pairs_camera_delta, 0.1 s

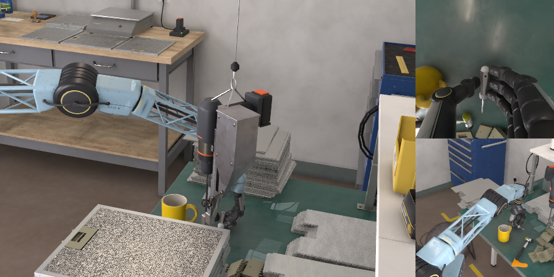R 48 245 1741, -10 90 42, 99 13 -6, 16, tips 0 -21 175, 30 16 178, 0 18 178, -30 16 177. Camera 977, 4 -91 -41

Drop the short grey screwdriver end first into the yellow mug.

position x=-5 y=-30 z=-16 rotation rx=+2.0 ry=+5.4 rz=-2.1 grip=-15 thumb thumb_x=+0 thumb_y=+13 thumb_z=-5 index index_x=+0 index_y=-7 index_z=-2 middle middle_x=+0 middle_y=-7 middle_z=-3 ring ring_x=+0 ring_y=-7 ring_z=-2
